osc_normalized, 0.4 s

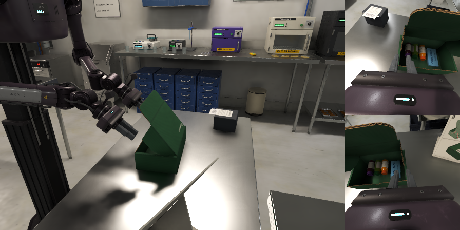R 481 -138 149, 80 -1 -60, -2 -100 -2, 20. L 480 79 149, 80 1 -60, 3 -100 2, 20. Base. Camera 760 -782 544, -18 89 -42, 98 19 -1

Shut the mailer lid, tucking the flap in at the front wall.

[-0.009, 0.015, 0.030, -0.079, -0.027, 0.070, 0.56, 0.021, 0.051, 0.004, 0.025, 0.015, -0.111, 0.33, 0.000, 0.000, 0.000]
